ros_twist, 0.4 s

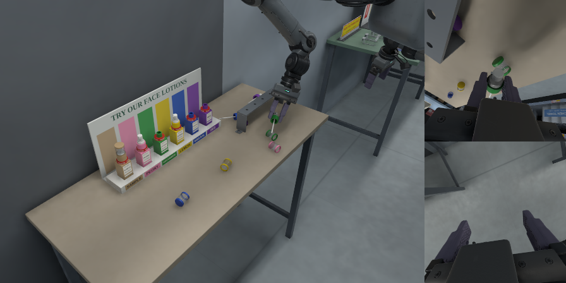R 299 -238 933, 19 -6 -98, 25 -96 11, 94. L 260 279 903, -18 44 -88, -57 -78 -27, 29. Base. Camera -647 919 1611, 73 -31 -60, -39 -92 0

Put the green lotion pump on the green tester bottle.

right_twist: {linear: {x: 0.000, y: 0.000, z: 0.000}, angular: {x: 0.00, y: 0.00, z: 0.00}}
right_gripper: {position: 0.094}
left_twist: {linear: {x: 0.025, y: 0.212, z: 0.061}, angular: {x: 0.04, y: -1.03, z: 0.85}}
left_gripper: {position: 0.019}
cmd_vel: {linear: {x: 0.000, y: 0.000}, angular: {z: 0.000}}
